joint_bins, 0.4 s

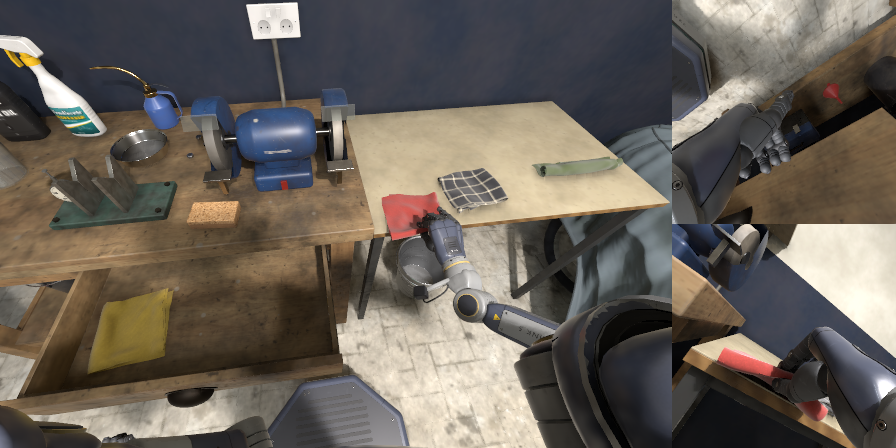R joints 95 57 -138 97 -92 -44 145, 489 -294 832, 80 5 -59, 59 1 80, 0, tips 15 35 125, 20 50 125, 5 50 126, -13 48 122, -28 88 110. L joints 79 -12 35 86 57 -97 67, 157 434 714, 100 9 1, -1 0 100, 0, tips 64 -96 80, 20 -33 103, 5 -36 101, -8 -31 95, -22 -29 72. Torso joints 547. Base. Head -8 53. Camera 105 -11 1400, 59 -8 -80, -14 -99 0

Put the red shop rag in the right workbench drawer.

124 160 152 154 173 174 114 0 128 128 128 128 128 128 128 128 128 128 128 128 128 128 128 128 128 128 128 128 128 128 0 128 128 128 128 128 128 128 128 128 128 128 128 128 128 128 128 128 128 128 128 128
